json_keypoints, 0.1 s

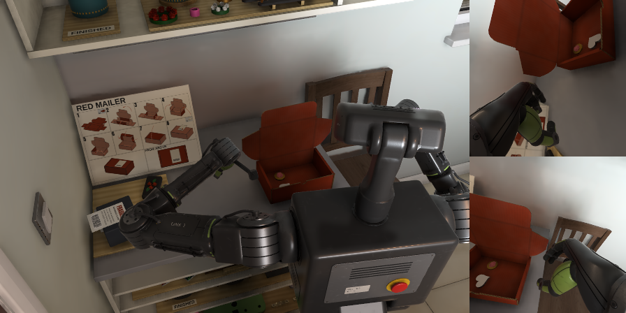R 518 -161 983, 9 41 -91, 100 -1 10, 40, tips 15 20 124, 24 74 125, 6 74 125, -10 40 66, -22 39 60. L 483 267 919, 24 39 -89, -83 56 2, 27, tips 17 -18 107, 16 -76 108, 6 -43 74, -10 -40 66, -21 -39 59. Base. Camera -445 299 1794, 75 -6 -66, -11 -99 -3
{"right": {"points": [507.4, -210.0, 1092.1, 488.7, -160.4, 980.4, 548.0, -160.9, 986.2], "thumb": [15.2, 19.6, 124.5], "index": [23.6, 74.2, 125.5], "middle": [6.3, 74.2, 125.2], "ring": [-10.0, 40.0, 66.2], "little": [-21.7, 39.2, 59.5]}, "left": {"points": [453.8, 220.8, 1025.3, 463.8, 280.3, 919.0, 502.3, 253.9, 918.1], "thumb": [16.6, -17.9, 106.7], "index": [16.1, -75.9, 107.6], "middle": [6.4, -43.4, 73.9], "ring": [-9.6, -40.0, 65.9], "little": [-21.2, -38.7, 59.2]}, "base": [0.0, 0.0, 0.000]}

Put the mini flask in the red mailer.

{"right": {"points": [507.5, -209.8, 1092.1, 488.8, -160.4, 980.3, 548.1, -160.9, 986.0], "thumb": [15.4, 19.6, 124.5], "index": [23.6, 74.3, 125.4], "middle": [6.3, 73.7, 125.7], "ring": [-10.0, 40.1, 66.5], "little": [-21.2, 39.2, 58.8]}, "left": {"points": [467.1, 232.0, 1025.4, 467.4, 290.3, 918.0, 510.1, 271.8, 918.2], "thumb": [15.8, -17.8, 106.8], "index": [15.9, -76.1, 107.9], "middle": [6.4, -43.2, 73.9], "ring": [-9.7, -39.9, 65.9], "little": [-20.9, -38.9, 58.7]}}
